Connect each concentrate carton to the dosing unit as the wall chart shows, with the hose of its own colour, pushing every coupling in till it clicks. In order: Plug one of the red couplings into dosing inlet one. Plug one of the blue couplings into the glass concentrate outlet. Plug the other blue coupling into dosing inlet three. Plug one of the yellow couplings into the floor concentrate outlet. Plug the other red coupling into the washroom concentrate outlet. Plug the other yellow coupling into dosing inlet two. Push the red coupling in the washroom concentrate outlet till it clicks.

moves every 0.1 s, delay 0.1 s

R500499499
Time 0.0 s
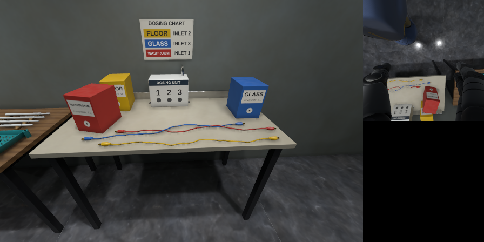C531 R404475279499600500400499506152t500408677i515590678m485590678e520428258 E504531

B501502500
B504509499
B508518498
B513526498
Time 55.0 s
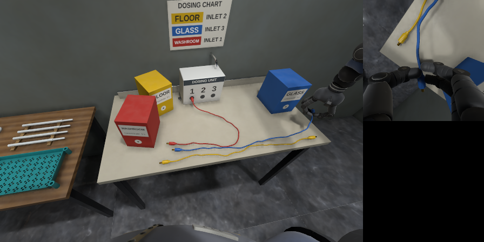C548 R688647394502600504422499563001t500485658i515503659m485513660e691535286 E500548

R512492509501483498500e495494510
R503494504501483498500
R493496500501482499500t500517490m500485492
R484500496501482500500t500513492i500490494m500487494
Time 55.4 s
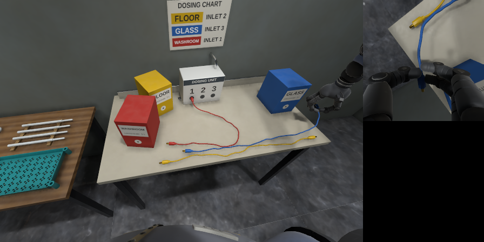C548 R694644399501600506407499536001t500485658i515503659m485513660e689532288 E500548

R476503493501483500500t500510494i500493496m500490495
R469505491501483500500t500509496i500494497m500491496
R464511495501484500500e499502503
R464517501501486500500t500510494i500493496m500490495e496501510
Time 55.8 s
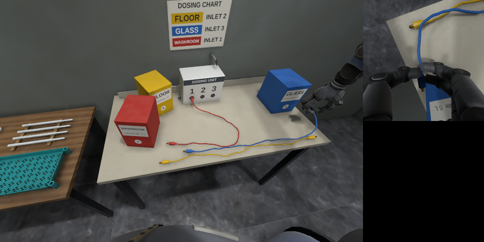C548 R683646397500600507401499510001t500484659i515503660m485513661e690533286 E500548

R471521509500491500500t500510494e493507519
R481521513500495501500t500511493i500492495m500489494e493515521
R489518514t500513492i500491494m500488493
R495512511t500515491i500490493m500486492
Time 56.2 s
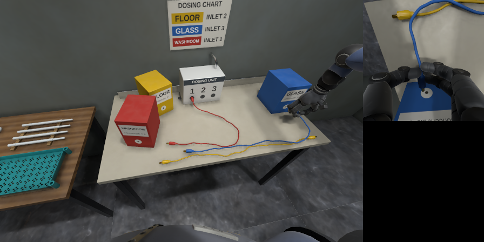C548 R673656401499600507400499498001t500484659i515503660m485513661e688537294 E500548

R497504506t500516490i500488493m500485492
Ri500489493
Rt500512493i500491495m500488494
Rt500509495i500494497m500491496
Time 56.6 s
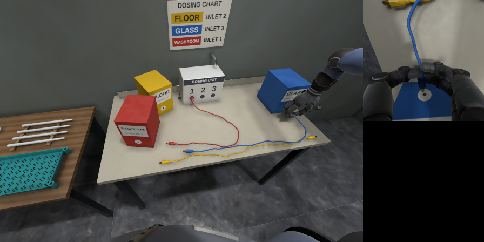C548 R672658404499600508400499498001t500484659i515503660m485513661e687537295 E500548

hold
R498499501499500500500
R497498502497500499500
R497498502496500499500
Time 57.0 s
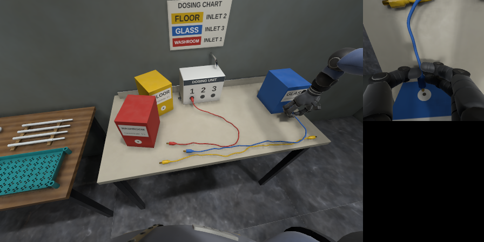C548 R671658404498600506400499498001t500484659i515503660m485513661e685537298 E500548

R497498502497500499500
R497498503
R498498505499500500500
R498498505
